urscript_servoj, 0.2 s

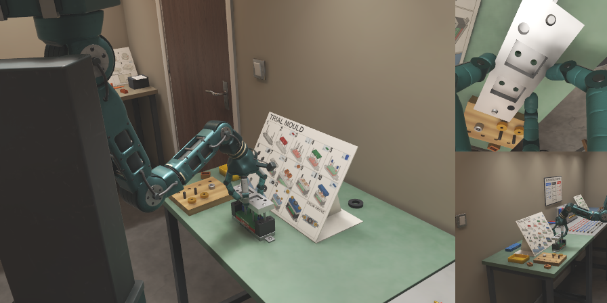R joints 36 10 102 -10 -72 -166, 411 -261 110, 1 -2 -100, -64 77 -2, 54, tips 0 -53 152, 24 14 149, -23 13 149. Torso joints 831. Base. Camera -697 -418 746, 90 16 -39, 15 -99 -7
servoj([0.6258, 0.1671, 1.7859, -0.1700, -1.2527, -2.8990])
rq_move(161)
set_thumb([0.000, -0.053, 0.152])
set_index([0.024, 0.014, 0.149])
set_middle([-0.023, 0.013, 0.149])
set_torso([0.831])
set_base([0.000, 0.000, 0.0000])

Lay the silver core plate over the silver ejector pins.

servoj([0.6292, 0.1672, 1.7878, -0.1685, -1.2521, -2.9022])
rq_move(188)
set_thumb([0.000, -0.014, 0.142])
set_index([0.023, -0.006, 0.145])
set_middle([-0.015, -0.008, 0.142])
